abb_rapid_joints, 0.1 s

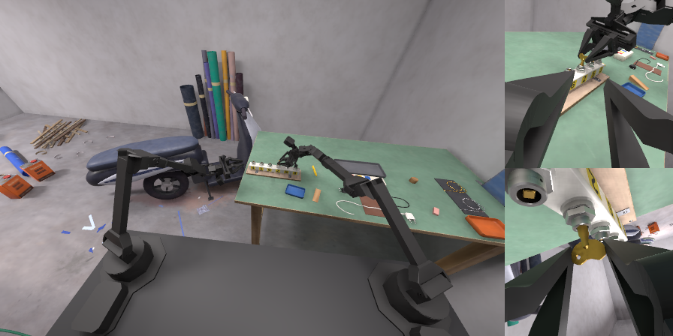R joints 26 61 33 42 53 -59, 643 -60 896, 26 73 -64, -94 35 1, 26. L joints 20 33 105 127 58 33, 540 143 947, 45 -89 -6, -89 -45 0, 26. Camera -124 10 1514, 74 8 -66, 11 -99 0
T_ROB_R: MoveAbsJ [26.3,61.4,33.4,42.3,52.8,-59.5], vmax, fine, tool0;
T_ROB_R: g_MoveTo 26.2;
T_ROB_L: MoveAbsJ [20.5,32.7,104.9,126.6,57.8,32.6], vmax, fine, tool0;
T_ROB_L: g_MoveTo 26.3;

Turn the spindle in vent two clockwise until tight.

T_ROB_R: MoveAbsJ [28.2,60.9,31.9,32.0,52.8,-47.1], vmax, fine, tool0;
T_ROB_R: g_MoveTo 22.4;
